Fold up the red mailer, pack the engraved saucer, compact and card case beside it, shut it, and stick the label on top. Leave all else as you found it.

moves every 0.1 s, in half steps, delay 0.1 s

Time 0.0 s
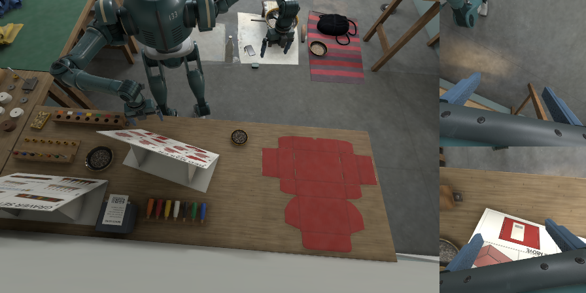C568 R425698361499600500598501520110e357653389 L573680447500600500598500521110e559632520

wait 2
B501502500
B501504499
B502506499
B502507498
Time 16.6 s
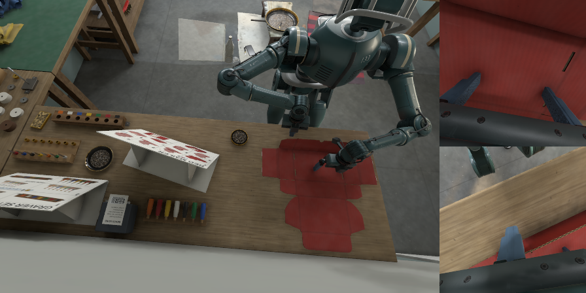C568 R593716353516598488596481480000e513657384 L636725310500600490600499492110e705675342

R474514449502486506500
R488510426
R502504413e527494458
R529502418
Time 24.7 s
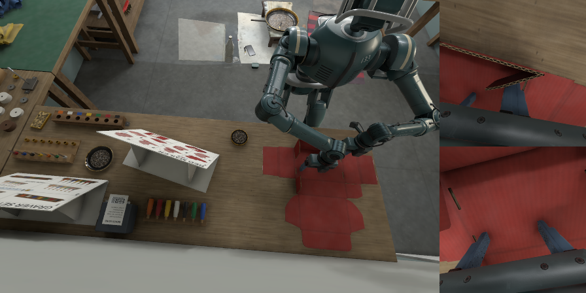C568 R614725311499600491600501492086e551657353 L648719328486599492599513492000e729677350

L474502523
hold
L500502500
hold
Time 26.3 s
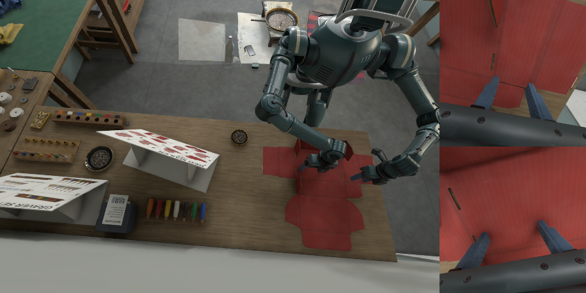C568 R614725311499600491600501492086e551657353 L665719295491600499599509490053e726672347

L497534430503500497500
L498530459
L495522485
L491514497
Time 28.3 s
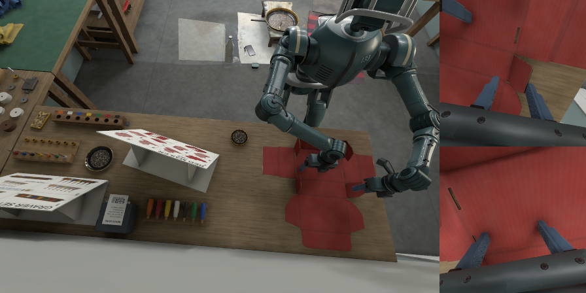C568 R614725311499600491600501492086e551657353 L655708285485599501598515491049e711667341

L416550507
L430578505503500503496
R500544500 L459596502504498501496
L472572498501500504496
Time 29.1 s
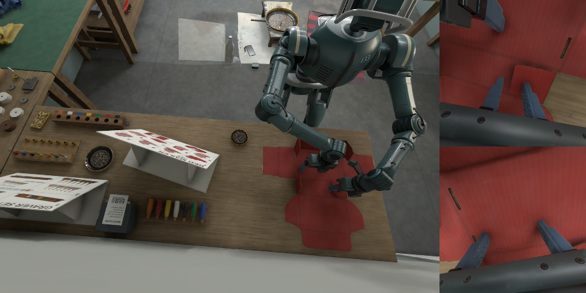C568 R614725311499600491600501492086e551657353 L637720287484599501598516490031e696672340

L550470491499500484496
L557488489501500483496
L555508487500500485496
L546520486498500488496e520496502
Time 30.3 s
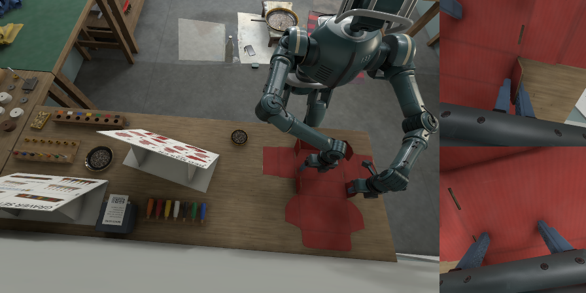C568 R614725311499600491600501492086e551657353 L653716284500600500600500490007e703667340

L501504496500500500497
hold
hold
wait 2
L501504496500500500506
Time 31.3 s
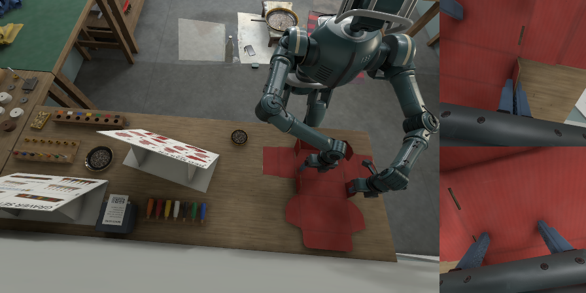C568 R614725311499600491600501492086e551657353 L653716285500600499600500490003e704667340

L504484534512500498500
L504486541514502498500
L504488547512502498500
L503492549508502500500
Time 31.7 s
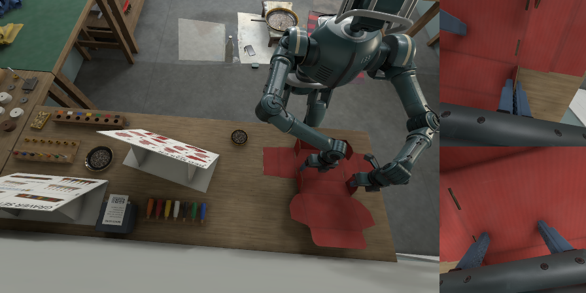C568 R615725311499600492600501493086e551657353 L654713292501600503600500491003e708667340

L502502547500502500500
L502510546490502501500
L500518542484502501500e547508517
L501524537479502500500
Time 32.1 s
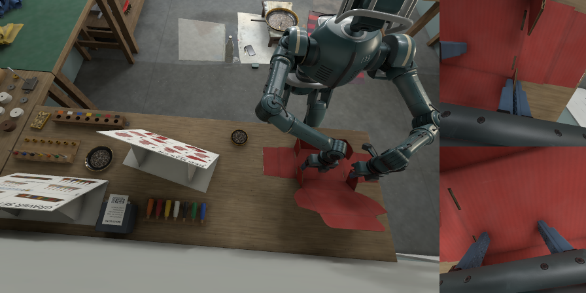C568 R615725311499600491600501494086e552657353 L655712301499600495600500491003e716669343

L501528535477502501500
L500534527480504502500
L499538517486502502500
L497546505494502502500
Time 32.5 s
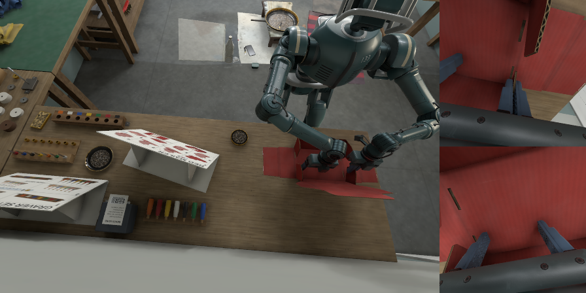C568 R615725311499600491600501494086e552657353 L656716307498597475600500491003e725671347

L496552495
L496552489
L497550490
L498550492
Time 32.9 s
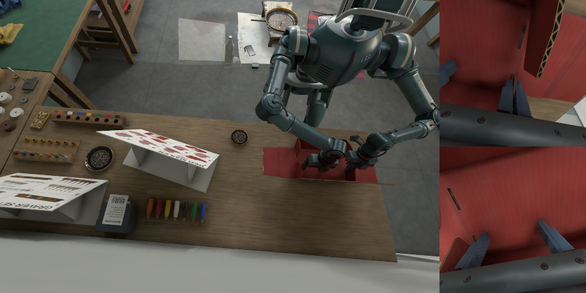C568 R615725311499600491600501493086e552657353 L656721307498596472600499491003e726674348

L498548494
L498542494
hold
L498530492506500500500
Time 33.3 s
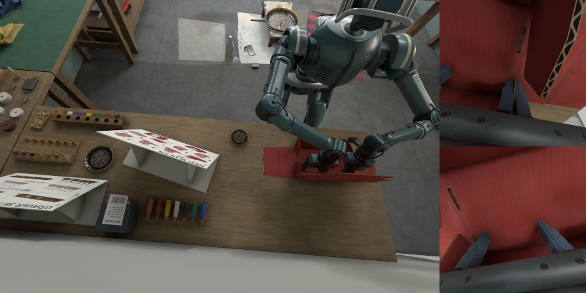C568 R615725311499600490600501493086e552657353 L656724307498596472600500490003e727676349

hold
hold
R500500508502504499485 L499530496504500499500
R503456522502504499470 L499528498503498497500
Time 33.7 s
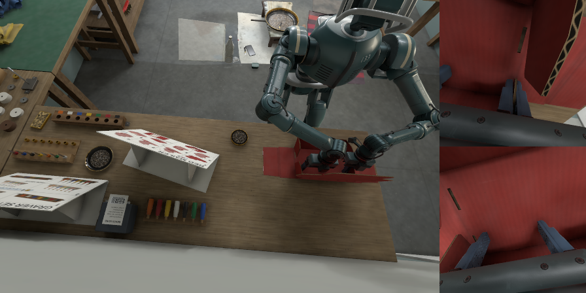C568 R615725311499600491600501493086e552657353 L656724307498596473600499490003e726676349

R507418529 L503528501503496495500
R506414538499500498461 L504526505502496493500
R501438556502500499500
R499462578504500499462
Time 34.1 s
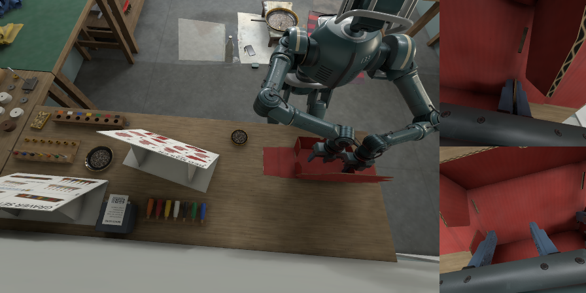C568 R616709319499600491600500492055e548650354 L656724307500596473600498492003e726676348

R497480593
R495490600504498501465e476482516
R492498603
R492506597504500501477
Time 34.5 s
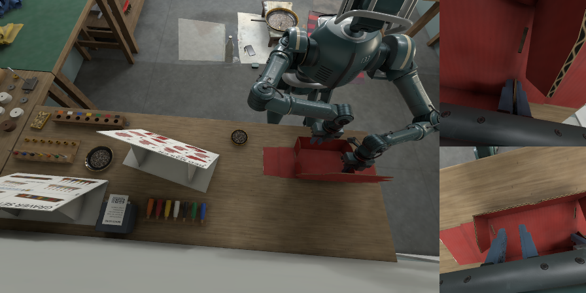C568 R615704341499600493600500493019e542645358 L656724307500596473600498492003e726676348

R491530566
R491550526504500499500
R490542480
R490522447 L504526505501498496500
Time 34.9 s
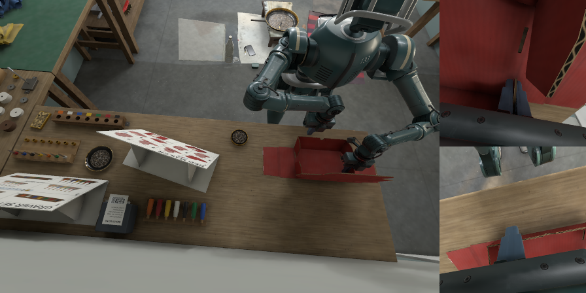C568 R613711352500600494600500493000e539648359 L656724307500596473600498492003e726676348

R491508438 L502526506491498497500
R491504444 L504524505480500498500
R494502466 L504524505474500498506e514508510
R498502488 L504524505474500498500
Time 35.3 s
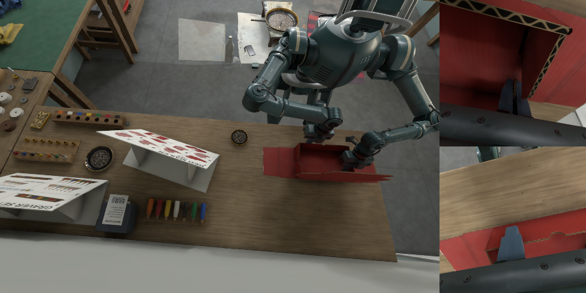C568 R611713340500600495600500493000e538650359 L656724307499593463600498493004e727677349

L504524505474500498500
L504524505476502497500
L502524506484502497500
hold
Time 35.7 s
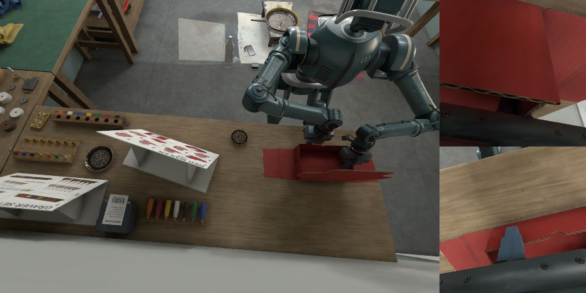C568 R610713339500600495600500493000e538650359 L656724307499585447600497493004e730677351

hold
R469504514499498496500
R436508528500494494500
R417512522
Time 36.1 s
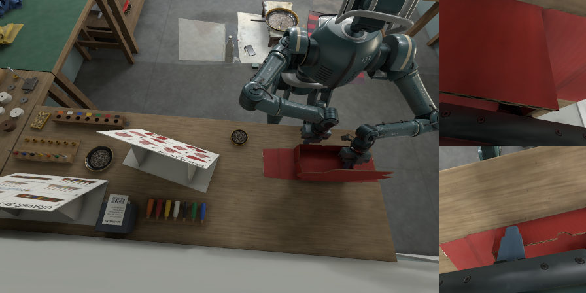C568 R606713342502600495600498494000e535650361 L656724307499585447600497493003e730677351

R413514504
R414514487502500499500e447502558
R418512471504500501500
R423510455
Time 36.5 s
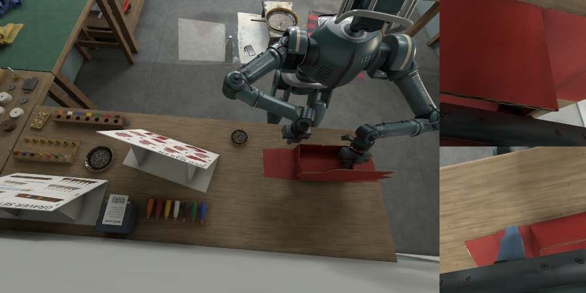C568 R587716341503600496600496495000e519652375 L656724307499585447600497493003e730677351

R427512445
R429512440501500502500
R430510438
R430512438501500502500
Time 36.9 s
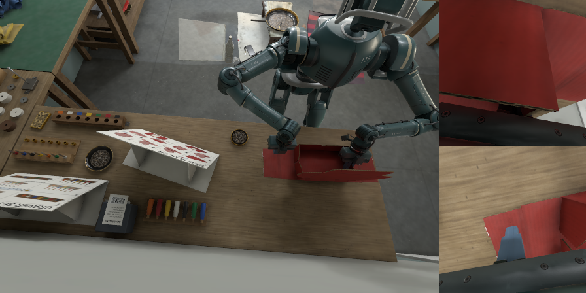C568 R570718330503600498600497495000e515654382 L656724307499585447600497493003e730677351

R430516442501500504500
R438524456503500503500
R449532472503500503500
R472528484501502504500
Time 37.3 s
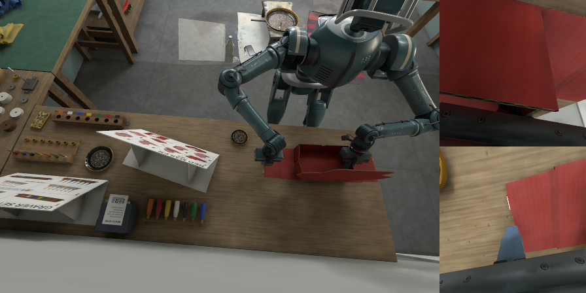C568 R556722319501600500600499495000e515655381 L656724307499585447600497493003e730677351

R494518494
R508510500
R515504500
R518502498
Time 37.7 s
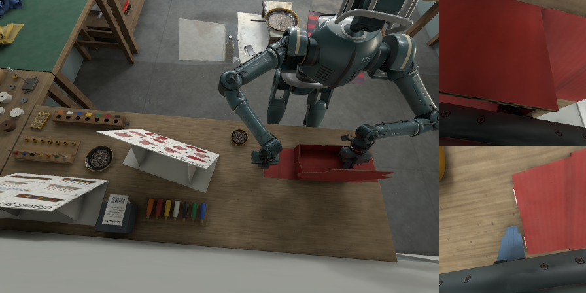C568 R554726318500600500600500494000e515657380 L656724307499585447600497493003e730677351

R518502498
hold
R506502498
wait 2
R506492498500498485500
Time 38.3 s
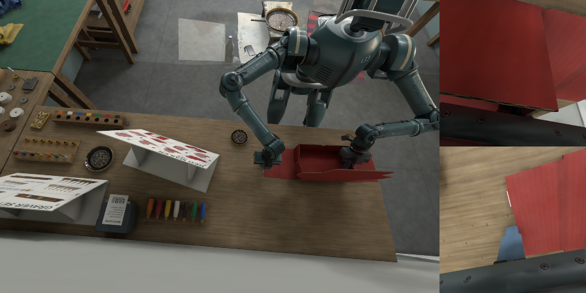C568 R556726318499600500600501494000e516657379 L656724307499585447600497493003e730677351

R510480499499498471500e482496524
R512472498499500463500
R516472499499500463500
R520474498497500463500
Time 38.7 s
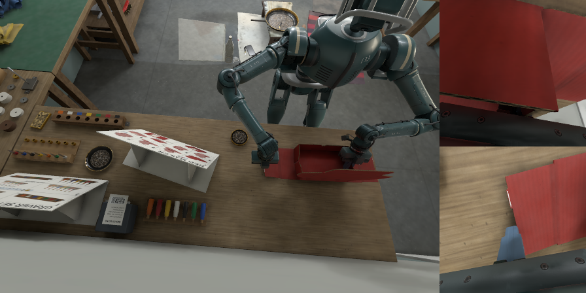C568 R557722318517599499598483495000e513657383 L656724307499585447600497493003e730677351

R527474498494500462510
R533474498493502464500
R541474498492502469523
R541476498493502477500
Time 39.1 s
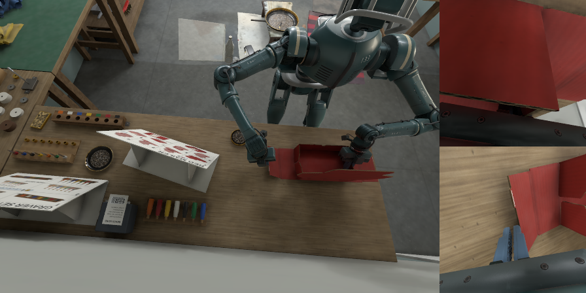C568 R560716317542591495591458495009e510659389 L656724307499585447600497493004e730677351

R537472497490504488519
R535472498489506499500
R533468498488508508518
R533464498486508515500
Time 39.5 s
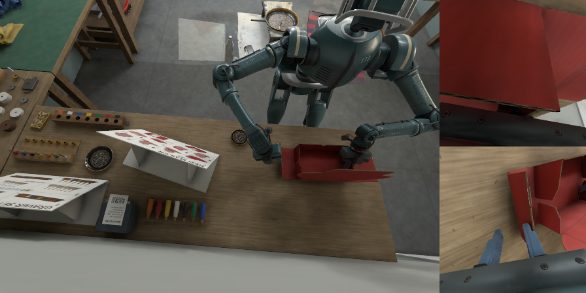C568 R568710317550586488586449496037e509659391 L656724307499584447600497493003e730677351

R535462498483508520518
R539464496482508524500
R541470498481508527516e512470477
R544478499479508527500
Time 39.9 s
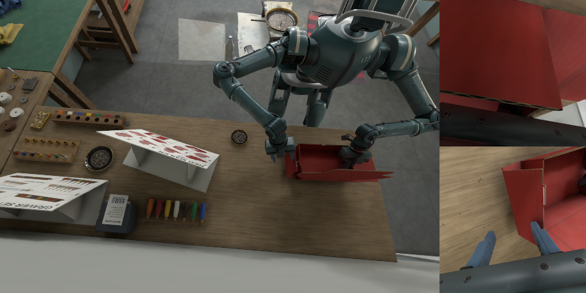C568 R576702316535590473593462496064e510654389 L656724307499585447600497493003e730677351

R544484499481506527514
R547492496482504529500
R551502497482504529505
R553514496480502529500
